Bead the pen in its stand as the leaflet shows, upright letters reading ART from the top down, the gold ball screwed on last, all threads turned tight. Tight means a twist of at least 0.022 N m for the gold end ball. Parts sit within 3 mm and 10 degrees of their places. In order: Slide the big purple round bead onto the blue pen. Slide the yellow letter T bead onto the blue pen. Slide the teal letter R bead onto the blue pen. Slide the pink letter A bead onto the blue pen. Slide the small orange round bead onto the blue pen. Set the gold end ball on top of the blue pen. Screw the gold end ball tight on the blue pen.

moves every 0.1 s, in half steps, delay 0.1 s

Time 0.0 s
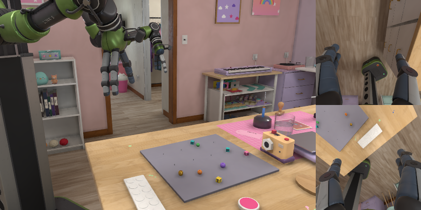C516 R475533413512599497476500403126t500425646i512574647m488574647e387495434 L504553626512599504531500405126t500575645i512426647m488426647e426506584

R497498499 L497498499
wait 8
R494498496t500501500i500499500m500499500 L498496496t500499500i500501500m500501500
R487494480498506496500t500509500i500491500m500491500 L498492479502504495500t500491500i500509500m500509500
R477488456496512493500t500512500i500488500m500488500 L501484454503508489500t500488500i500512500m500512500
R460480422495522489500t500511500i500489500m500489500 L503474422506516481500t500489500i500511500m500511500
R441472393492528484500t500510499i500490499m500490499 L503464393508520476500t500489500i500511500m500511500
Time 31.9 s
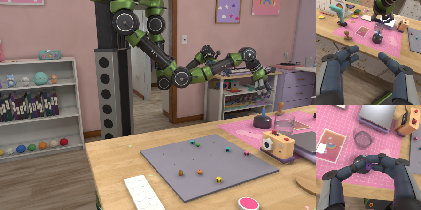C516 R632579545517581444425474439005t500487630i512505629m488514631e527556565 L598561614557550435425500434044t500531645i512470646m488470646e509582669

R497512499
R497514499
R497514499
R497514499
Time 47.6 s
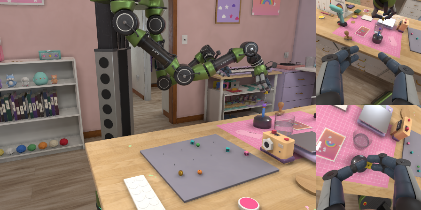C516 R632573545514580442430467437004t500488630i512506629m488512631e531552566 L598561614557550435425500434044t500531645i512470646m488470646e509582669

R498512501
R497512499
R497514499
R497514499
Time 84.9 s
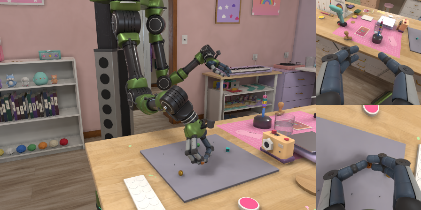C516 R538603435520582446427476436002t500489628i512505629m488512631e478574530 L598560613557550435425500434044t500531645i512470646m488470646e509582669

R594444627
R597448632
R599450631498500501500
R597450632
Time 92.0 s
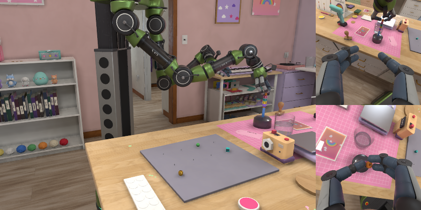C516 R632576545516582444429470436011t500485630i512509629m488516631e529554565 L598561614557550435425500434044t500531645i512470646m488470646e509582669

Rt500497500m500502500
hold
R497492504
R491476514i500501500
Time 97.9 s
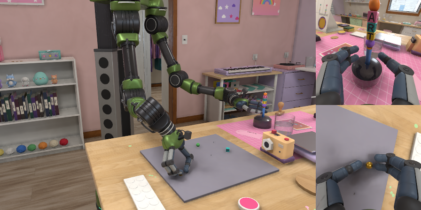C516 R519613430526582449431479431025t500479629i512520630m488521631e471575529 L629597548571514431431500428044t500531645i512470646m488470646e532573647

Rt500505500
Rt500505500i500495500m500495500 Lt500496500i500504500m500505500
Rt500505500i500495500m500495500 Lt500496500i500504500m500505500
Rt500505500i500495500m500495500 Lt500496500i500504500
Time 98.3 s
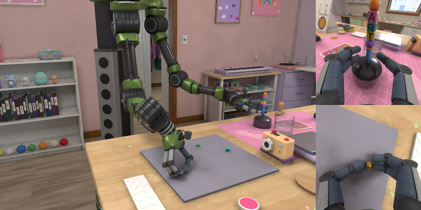C516 R519613430526582449431479431014t500484629i512515630m488516631e471575529 L629597548571514431431500428035t500527645i512475646m488475646e532573647

Rt500505500i500495500m500495500 Lt500496500i500504500m500505500
Rt500499500i500495500m500500499 Lt500496500i500504500m500504500
Ri500495500m500500499 Lt500496500i500504500m500505500
Ri500495500 Lt500496500i500504500m500505500
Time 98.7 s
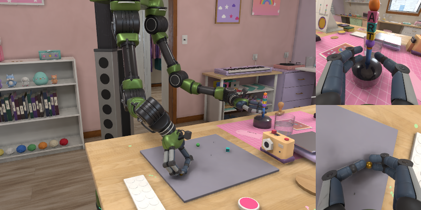C516 R519613430526582449431479431009t500486630i512509631m488514631e471575529 L629597548571514431431500428025t500522645i512479646m488480646e531573647

Rt500501500i500500499 Lt500496500i500504500m500504500
Rt500504498i500500499m500498499 Lt500496500i500504500m500505500
Rt500506497i500499498m500496498 Lt500496500i500504500m500505500
Lt500496500i500504500m500505500
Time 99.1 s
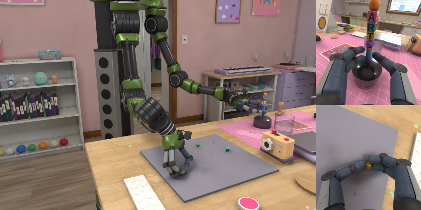C516 R519613430526582449431479431007t500486629i512507630m488514631e471575529 L629597548571514431431500428016t500517645i512484646m488486646e532573647

Rm500495498 Lt500496500i500504500m500505500
Rt500503499 Lt500496500i500504500m500502500
Lt500501500i500504500m500500499
Li500505500m500500499
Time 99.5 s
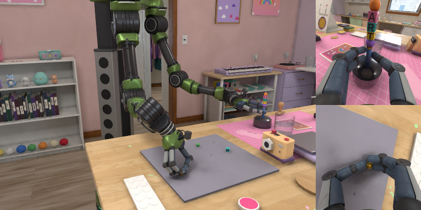C516 R519613430526582449431479431005t500488628i512506629m488514631e471575529 L629597548571514431431500428010t500514646i512488647m488488647e531573647

Rm500494498 Lt500496498i500502499m500505498
Lt500490497i500504498m500508498
Lt500486495i500506497m500510497
Li500507497
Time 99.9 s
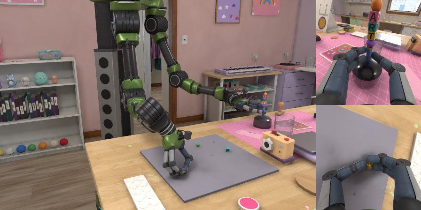C516 R519613430526582449431479431005t500488629i512506629m488514631e471575529 L629597548571514431431500428008t500514645i512489646m488489647e531573647

Lt500489496m500510496
R499480503 Lt500490496
R502460504
R520436521
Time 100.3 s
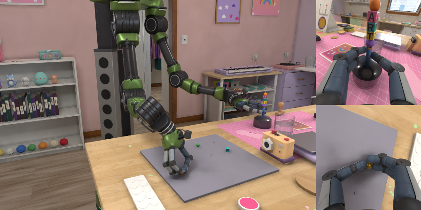C516 R519612430526582449431479431005t500488629i512506629m488514631e471575529 L629597548571514431431500428007t500513645i512489646m488489647e531573647

R543426545
R573434572
R596452595
R609464608
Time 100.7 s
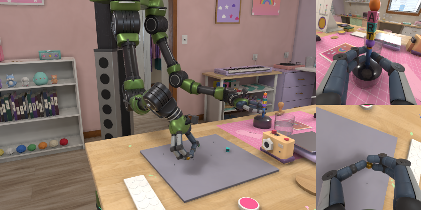C516 R527601438526582449431478431005t500488629i512506629m488514631e472576531 L629597548571514431431500428007t500513645i512489646m488489647e531573647

R613468615
R613464615
R611462616
R610456617
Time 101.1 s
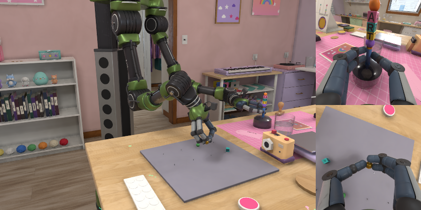C516 R546595456525582449431478431005t500488629i512506629m488514631e477578540 L629597548571514431431500428007t500513645i512489646m488489647e531573647

R610454617500498500500t500503499i500499500m500494496
R607450616500488500500
R606448614498476501500
R604446615498462501500
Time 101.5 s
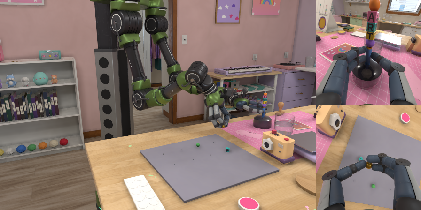C516 R565588476527582450434478429005t500487629i512505629m488513630e482578544 L629597548571514431431500428007t500513645i512489646m488489647e531573647

R603446613498454501500
R602446614498450501500
R602444614498448501500
R604448615498448501500
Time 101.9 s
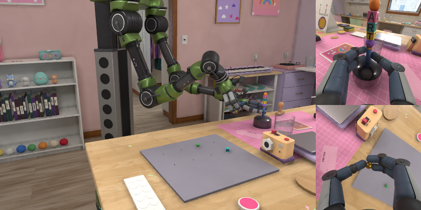C516 R583579495538582456454476415005t500487629i512505629m488513630e491575545 L629597548571514431431500428007t500513645i512489646m488489647e531573647

R604452615498448501500
R605458617498446501500
R606464619498446501500
R606472619498446501500
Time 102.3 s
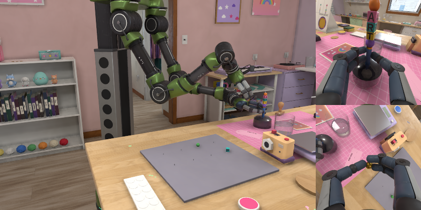C516 R601571514549582469482474405005t500487629i512505629m488513630e504570545 L629597548571514431431500428007t500513645i512489646m488489647e531573647

R606478619498448501500
R600484611498452501500 Li500508496m500511495
R591490602498456501500
R571496581498464501500
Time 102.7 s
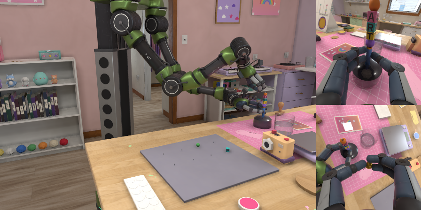C516 R620568534555582483511473404005t500487629i512505629m488513630e518562548 L630597548571514431431500428007t500513645i512489646m488489646e531573647

R550498558500474500500
R529498535500484500500
hold
hold
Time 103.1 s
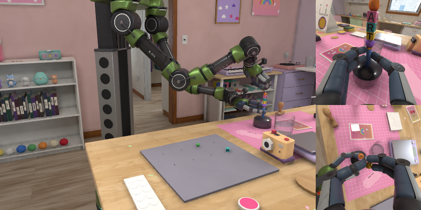C516 R628568544556582491525472407005t500487629i512505629m488513630e525556550 L630597548571514431431500428007t500513645i512489646m488489646e531573647

hold
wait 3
R497500499 L500496500
hold
hold
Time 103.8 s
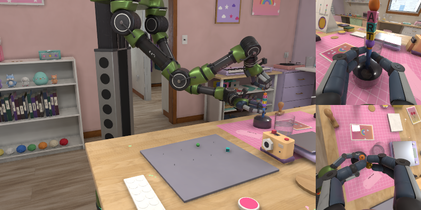C516 R629568544556582491526472407005t500487629i512505629m488513630e526555551 L630597548571514431431500428007t500513645i512489646m488489646e531573647

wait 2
R499498503
R503498505
R506500508
R509500509
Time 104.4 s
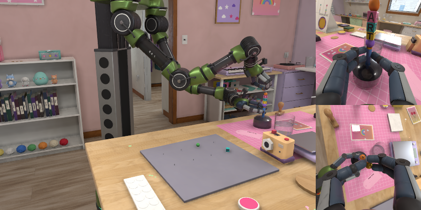C516 R629568544556582491526472407005t500487629i512505629m488513630e526555551 L630597548571514431431500428007t500513645i512489646m488489646e531573647

R510500511
R510500511
R507500510
R507498510
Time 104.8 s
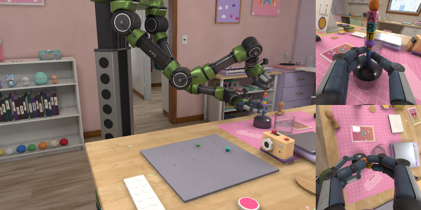C516 R631569546556582491526472407005t500487629i512505629m488513630e527554551 L630597548571514431431500428007t500513645i512489646m488489646e531573647

R507498510
R507500510
R506504508
R505506506
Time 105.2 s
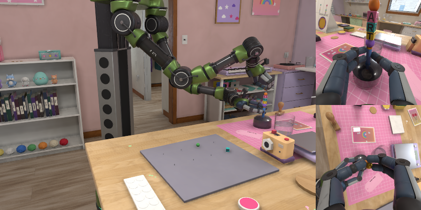C516 R633569547556582491526472407005t500487629i512505629m488513630e528553552 L630597548571514431431500428007t500513645i512489646m488489646e531573647

R502508504
R499510503
hold
hold
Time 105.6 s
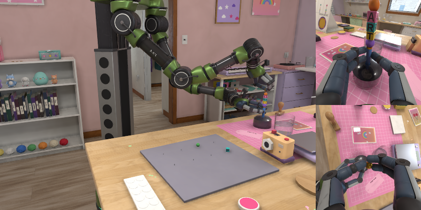C516 R633571548556582491526472407005t500487629i512505629m488513630e528553552 L630597548571514431431500428007t500513645i512489646m488489646e531573647

R498500501
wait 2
R498500501500516500500
R498498501500534500500
R497500499499564498500
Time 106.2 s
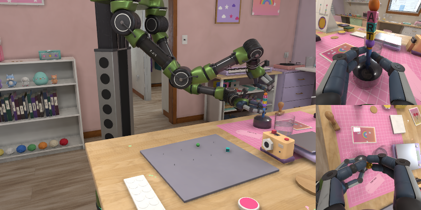C516 R633571547556582490524472407004t500487629i512505629m488513630e528554552 L630597548571514431431500428007t500513645i512489646m488489646e531573647

R499498498499590498500
R499500498499606498500
R499498498499612498500
R496498497499614498500
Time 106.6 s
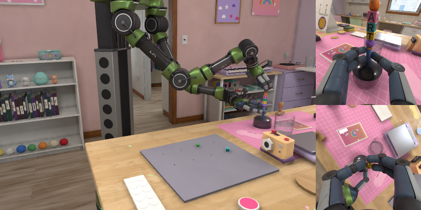C516 R633571546546582466481472406004t500488629i512505629m488513630e526556558 L630597548571514431431500428007t500513645i512489646m488489646e531573647

R496498497499614498500
R496498497499616498500
R496498497499608498500
R496498500499578498500
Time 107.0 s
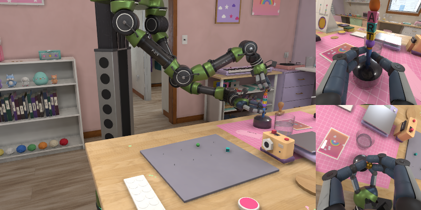C516 R632571545515582445427472438004t500488629i512505629m488513630e531552565 L630597548571514431431500428007t500513645i512489646m488489646e531573647

Lt500491497i500507498m500512495
hold
R497498499
Rm500495498 L497498499
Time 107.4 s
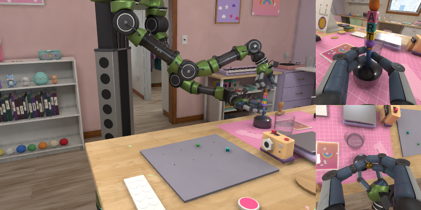C516 R632571545496582443410472466004t500488629i512505629m488513630e535547568 L630597548571514431431500428007t500513645i512489646m488490646e531573647

hold
Rt500502499m500497499
Rt500500499m500499500
Rt500498500i500502500m500501500
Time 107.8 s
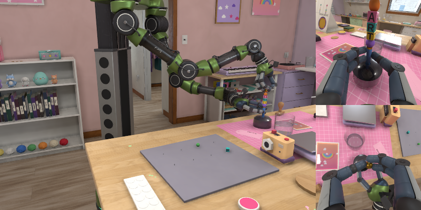C516 R632571545496582443410472466004t500488629i512505629m488514630e535547568 L630597548571514431431500428007t500514645i512489646m488490646e531573647

Rt500497500i500503500m500503499
Rt500496500i500505500m500504499
hold
Ri500507501m500501500
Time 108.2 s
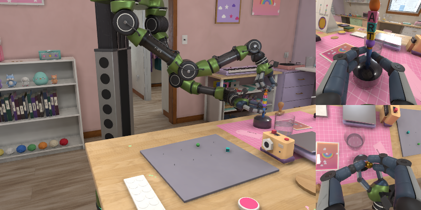C516 R632571545496582443410472466010t500485629i512507629m488516630e535547568 L630597548571514431431500428007t500514645i512489646m488490646e531573647

Ri500507501m500499500
R496498502504478498500t500500501i500506502m500498501
R497500504513440498500m500499501
R497502504521404496500
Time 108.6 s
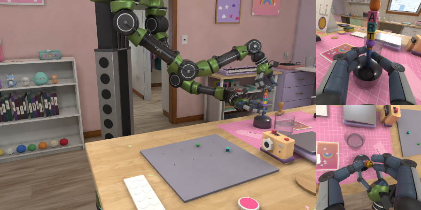C516 R632571545498582443411472464016t500483629i512515630m488517630e535547568 L630597548571514431431500428007t500514645i512489646m488490646e531573647

R496502502526384493500
R495502503528374493500
R496500505528372493500
R496500505528372493500t500499500
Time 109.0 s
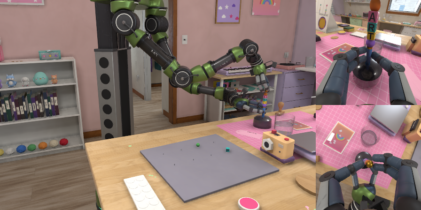C516 R632572546528588462448481417016t500483630i512516631m488517631e528555560 L630597548571514431430500428007t500514645i512489646m488490646e531573647

R493498504529372494500
R493496504527394495500
R495494503519434497500
R496496502510470497500
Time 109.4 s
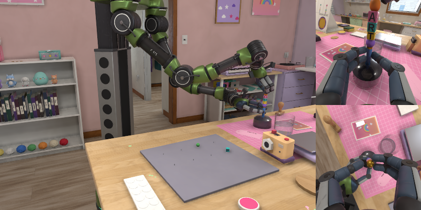C516 R632573547544590503516496401017t500482630i512516631m488517631e530550548 L630597548571514431431500428007t500514645i512489646m488490646e531573647

hold
R496498502
hold
Rt500505500i500496500m500496500
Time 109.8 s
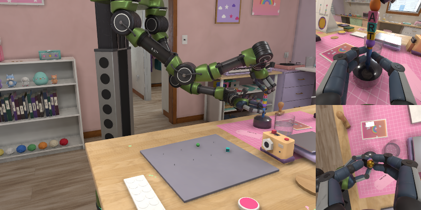C516 R632573548544589513528500404017t500482630i512516631m488517631e532548546 L630597548571514431431500428007t500514645i512489646m488490646e531573647

Ri500495500m500495500
Rt500505500i500495500m500495500
Rt500505500i500495500m500499500
Rt500501499i500499499m500499499
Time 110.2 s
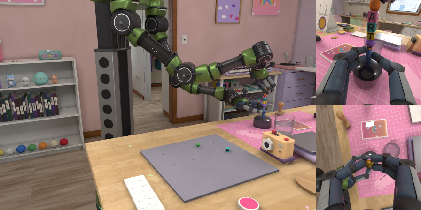C516 R632573548544589513528500404009t500486630i512513631m488513631e532548546 L630597548571514431431500428007t500514645i512489646m488490646e531573647

Rt500503497i500498498m500498498
Rm500497498
R498498501501502502500t500502499m500498499
R497496504499510503500
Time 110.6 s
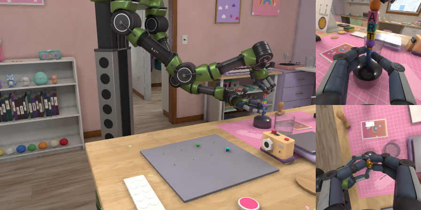C516 R632573548544589513528500404008t500487629i512512630m488513630e532548546 L630597548571514431431500428007t500514645i512489646m488490646e531573647

R499496503499542503500
R499498503499576503500t500502499
R499498503500602500500
R499498503501614497500t500503498m500497499
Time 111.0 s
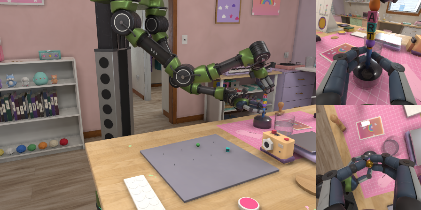C516 R632573548544590504509500400008t500487629i512512630m488513630e530551548 L630597548571514431431500428007t500514645i512489646m488490646e531573647

R499498503501618497500
R499498503501618497500
R501496502499618498500
R500496500499618498500
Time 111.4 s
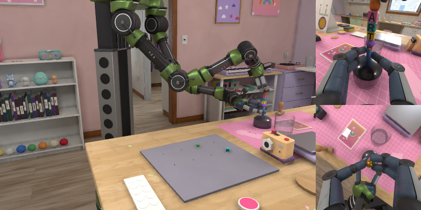C516 R632573547536590476445500416007t500488629i512512630m488513630e524558557 L630597548571514431431500428007t500514645i512489646m488490646e531573647

R500496500496618497500
R500496500496612497500
R501496502496580497500
R499496503498544496500
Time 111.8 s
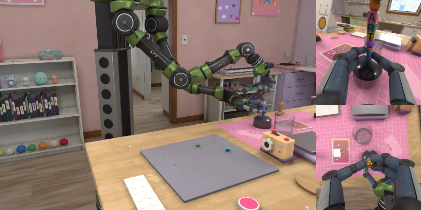C516 R632573546513590458405499469007t500488629i512512630m488512630e527556565 L630597548571514431431500428007t500514645i512489646m488490646e531573647

R498496501
hold
Rt500502499
Rt500501500
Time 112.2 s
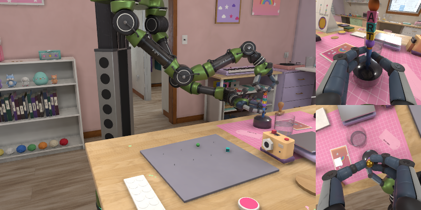C516 R632573546506590456401501488007t500488629i512512630m488512630e530553567 L630597548571514431431500428007t500514645i512489646m488490646e531573647

R497496499498498501500i500499500m500499500
R497496499498496501500t500500499i500499500m500500501
R496496500498476501500t500499499i500502500m500502500
R496498500498440501500t500497499i500503499m500503499
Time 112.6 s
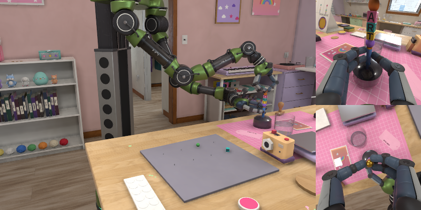C516 R632573546506589455401500487008t500487629i512512631m488513631e530553567 L630597548571514431431500428007t500514645i512489646m488490646e531573647

R496498500498408501500t500498500
R496498500500390500500
R496498500501384497500
R496498500502382499500
